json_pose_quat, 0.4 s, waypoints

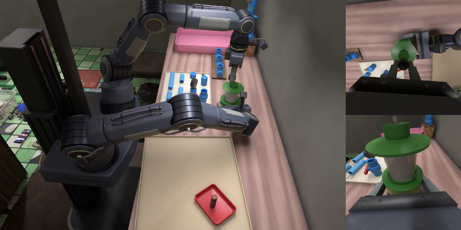R 566 183 865, -16 91 -37, 98 17 0, 89. L 554 182 1017, 0 0 -100, -15 -99 0, 27. Base. Camera 398 -681 1587, -7 73 -68, 99 11 0
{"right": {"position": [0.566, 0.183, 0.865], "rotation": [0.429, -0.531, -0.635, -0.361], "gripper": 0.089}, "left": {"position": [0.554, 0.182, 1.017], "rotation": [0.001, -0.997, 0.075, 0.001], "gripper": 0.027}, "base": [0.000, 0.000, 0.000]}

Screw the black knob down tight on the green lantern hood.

{"right": {"position": [0.565, 0.182, 0.862], "rotation": [0.428, -0.532, -0.636, -0.360], "gripper": 0.079}, "left": {"position": [0.567, 0.180, 1.007], "rotation": [-0.001, -0.999, -0.036, -0.002], "gripper": 0.017}}
